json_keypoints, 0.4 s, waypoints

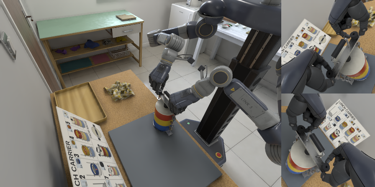R 423 -107 209, 0 0 -100, 92 39 0, 16, tips 14 22 124, 16 63 125, 6 45 70, -10 42 62, -22 40 56. L 433 33 207, 0 0 -100, -85 52 0, 11, tips 15 -26 124, 16 -59 126, 6 -45 63, -10 -43 56, -22 -42 51. Base. Camera 782 318 707, -37 -62 -69, -87 49 2
{"right": {"points": [423.7, -106.4, 328.6, 406.5, -113.8, 208.7, 440.1, -99.7, 208.6], "thumb": [14.4, 22.2, 124.2], "index": [16.4, 62.8, 125.0], "middle": [6.5, 44.6, 70.2], "ring": [-10.1, 42.1, 62.0], "little": [-22.3, 40.5, 56.2]}, "left": {"points": [433.1, 32.9, 326.6, 419.9, 41.3, 206.7, 446.4, 25.0, 206.6], "thumb": [15.3, -25.9, 124.2], "index": [16.4, -59.2, 125.6], "middle": [6.3, -44.7, 63.1], "ring": [-10.2, -42.9, 55.5], "little": [-21.9, -41.7, 50.8]}, "base": [0.0, 0.0, 0.000]}

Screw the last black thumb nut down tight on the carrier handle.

{"right": {"points": [424.0, -106.5, 328.3, 413.5, -111.1, 208.4, 433.7, -102.7, 208.3], "thumb": [2.5, 34.2, 123.6], "index": [28.4, 52.1, 124.0], "middle": [6.5, 44.5, 69.7], "ring": [-10.1, 42.1, 61.7], "little": [-22.0, 40.5, 55.8]}, "left": {"points": [433.0, 32.8, 326.5, 424.5, 38.3, 206.5, 441.5, 27.8, 206.5], "thumb": [16.1, -35.7, 122.1], "index": [17.7, -49.9, 122.5], "middle": [6.2, -44.8, 63.1], "ring": [-10.5, -42.8, 55.6], "little": [-21.4, -41.3, 51.1]}}
